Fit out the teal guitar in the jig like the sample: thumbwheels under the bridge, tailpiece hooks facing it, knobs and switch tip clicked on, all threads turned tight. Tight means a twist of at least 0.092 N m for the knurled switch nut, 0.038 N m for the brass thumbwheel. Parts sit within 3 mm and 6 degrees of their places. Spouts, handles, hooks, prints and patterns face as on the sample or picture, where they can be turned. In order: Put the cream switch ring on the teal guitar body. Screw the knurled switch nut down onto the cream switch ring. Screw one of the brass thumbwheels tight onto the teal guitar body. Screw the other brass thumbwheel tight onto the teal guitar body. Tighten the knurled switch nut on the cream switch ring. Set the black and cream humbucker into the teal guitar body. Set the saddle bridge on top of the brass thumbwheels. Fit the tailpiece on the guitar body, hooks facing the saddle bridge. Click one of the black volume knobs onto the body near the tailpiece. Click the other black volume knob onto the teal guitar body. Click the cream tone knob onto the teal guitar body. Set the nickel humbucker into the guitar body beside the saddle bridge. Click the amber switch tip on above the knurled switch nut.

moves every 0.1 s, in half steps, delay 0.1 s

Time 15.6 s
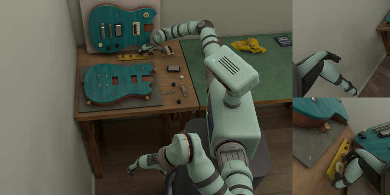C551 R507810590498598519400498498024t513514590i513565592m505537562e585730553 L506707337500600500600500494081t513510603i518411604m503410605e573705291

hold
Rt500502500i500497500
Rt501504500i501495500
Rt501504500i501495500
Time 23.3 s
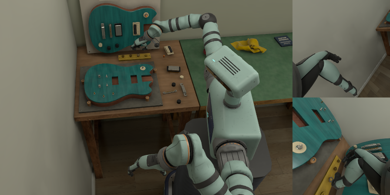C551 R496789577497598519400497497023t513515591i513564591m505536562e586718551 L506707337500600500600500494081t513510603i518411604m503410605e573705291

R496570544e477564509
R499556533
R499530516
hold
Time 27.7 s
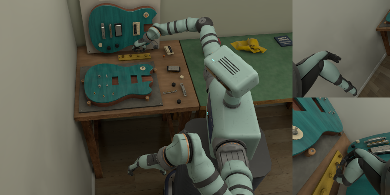C551 R496793580497598519400497498006t515525590i515551592m505537556e584723552 L506707337500600500600500494081t513510603i518411604m503410605e573705291

R510454453499482499500t500505498i501494497
R507478473497468497500t500506498m500500498
R504490482497462497500
R504492484497462497500t500505498
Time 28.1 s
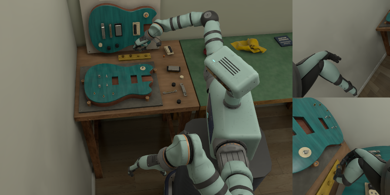C551 R498783570495598519401498485006t515525591i515551592m505537554e588713549 L507707337500600500600500494081t513510603i518411604m503410605e573705291

R506492483499462499500t500503498i500496498
R507494482499462499500t500502499i500497499m500500501
R507494482499462499500m500500502
R506494480499462499500
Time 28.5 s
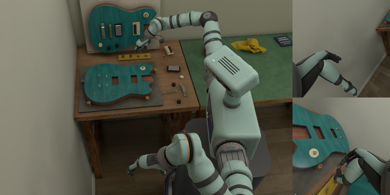C551 R498782566492598516410499457006t515525591i515551592m505537553e587715550 L506707337500600500600500494081t513510603i518411604m503410605e573705291

R506496480500462497500m500500502
R506498480500462497500
R506498480499464499500
R508496480499464499500
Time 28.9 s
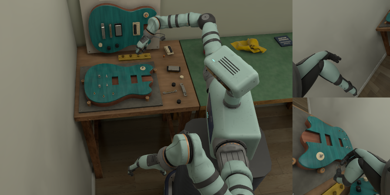C551 R499782561489599512426500432006t514525591i515551592m505537555e585719551 L506707337500600500600500494081t513510603i518411604m503410605e573705291

R508496480500462497500
R507496479500462497500
R506498480499464499500
R506498480499464499500
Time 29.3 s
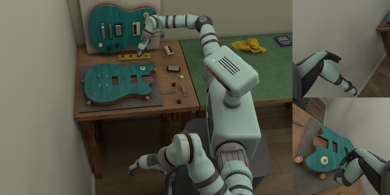C551 R500782557488599508449501414006t514525591i515551592m505537556e582723552 L507707337500600500600500494081t513510603i518411604m503410605e573705291

R506496480500462497500
R506498480499462496500
R506500480497464497500
R506504483499464499500
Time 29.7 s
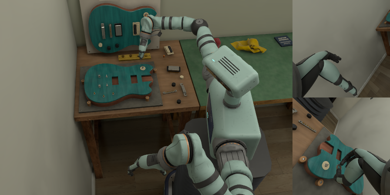C551 R501782553488599503475500403006t514525591i515551592m505537556e577728552 L506707337500600500600500494081t513510603i518411604m503410605e573705291

R506514483500464497500
R506528483501466499500
R504546487500472500500
R503556494500480500500
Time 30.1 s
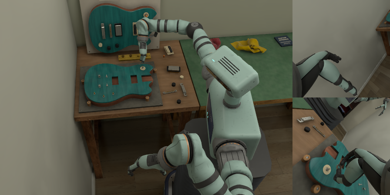C551 R501786549489599500503500400006t514525591i515551592m505537556e571733551 L506707337500600500600500494081t513510603i518411604m503410605e573705291

R504536499500490500500
R503510500
hold
R503496497
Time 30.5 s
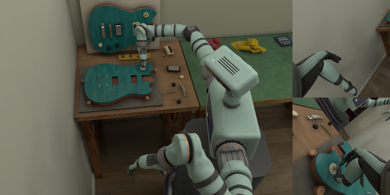C551 R502794549489599498512500401006t514525591i515551592m505537556e568737551 L506707337500600500600500494081t513510603i518411604m503410605e573705291

hold
R503500497
R503504497
R503510497
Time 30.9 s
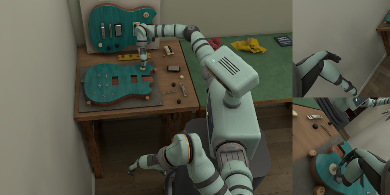C551 R502795548489599498512500401006t514525591i515551592m505537556e568737551 L506707337500600500600500494081t513510603i518411604m503410605e573705291

R503514497
R501514499
R503512500
R503506500
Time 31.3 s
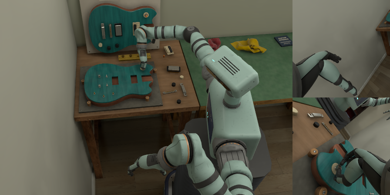C551 R502798548489599498512500401006t514525591i515551592m505537556e568739551 L506707337500600500600500494081t513510603i518411604m503410605e573705291

hold
Rt501504498i501496498
Rt501505498i501495498
Rt501504498i501496498m500500499
R501500499500500497500t500501500i500499500m500500499
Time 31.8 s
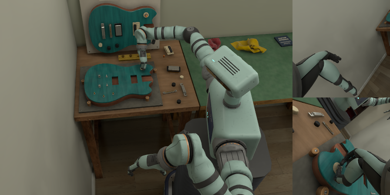C551 R502799548489599498512500401006t514525591i515550592m505537556e568739551 L506707337500600500600500494081t513510603i518411604m503410605e573705291

R504500499500500494500t500499500i500501500m500500501
R517500503501500493500t500498500i500502500m500500501
R528500506501500493500t500498500i500503500
R521498516501500493500t500496500i499506500m500500501
